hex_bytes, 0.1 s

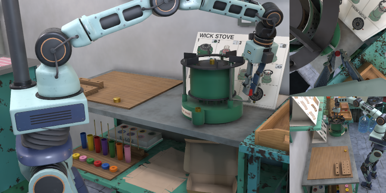R 362 424 1324, -12 95 27, 91 0 41, 20. Base. Camera 1408, -2 31 95, 100 5 0

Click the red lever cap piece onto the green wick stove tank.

7F37FF824800800800FFE800800800
